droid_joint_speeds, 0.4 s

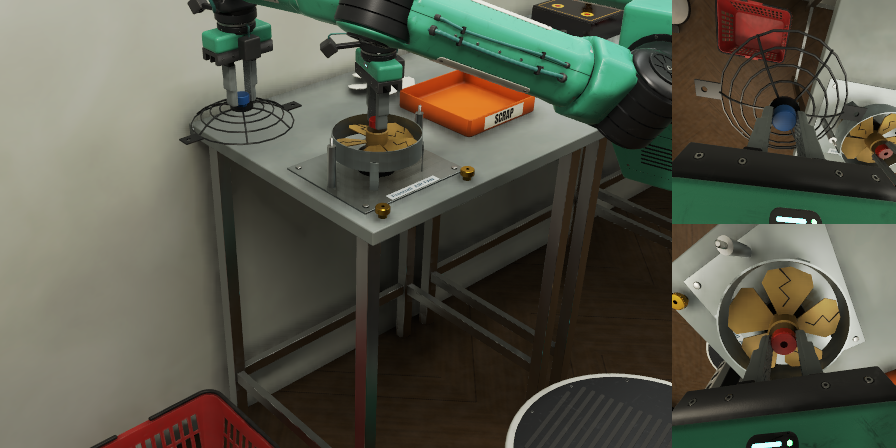R joints 96 -9 -94 69 -83 88 -159, 560 194 107, 0 0 -100, 84 -54 0, 29. L joints -58 139 50 70 118 -82 6, 702 401 187, -1 0 -100, -22 -97 1, 27. Torso joints 590. Base. Camera -287 1439 789, 52 -68 -52, -80 -60 0

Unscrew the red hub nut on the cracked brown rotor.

[0.00, 0.00, 0.00, -0.01, 0.00, 0.00, -0.07, 0.60, 0.00, 0.00, 0.00, 0.00, 0.00, 0.00, 0.00, 1.00, 0.000, 0.000, 0.000, 0.000]
